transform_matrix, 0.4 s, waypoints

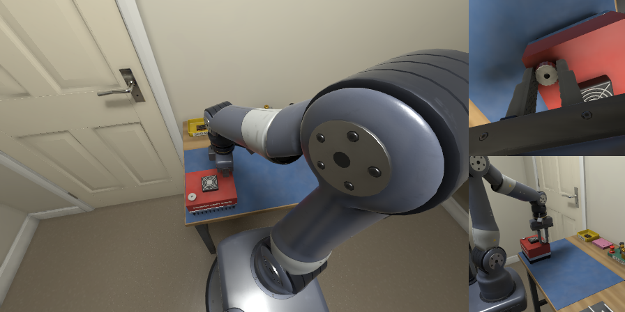R 347 114 108, 0 -1 -100, -100 9 0, 25. Base. Camera 14 141 624, 60 -10 -80, -17 -99 0
matrix: -0.086 -0.996 0.001 0.347 -0.996 0.086 -0.007 0.114 0.007 -0.001 -1.000 0.108; gripper: 0.025
base: 0.000 0.000 0.000

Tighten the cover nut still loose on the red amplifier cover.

matrix: -0.870 -0.493 0.003 0.347 -0.493 0.870 -0.010 0.114 0.003 -0.010 -1.000 0.108; gripper: 0.019
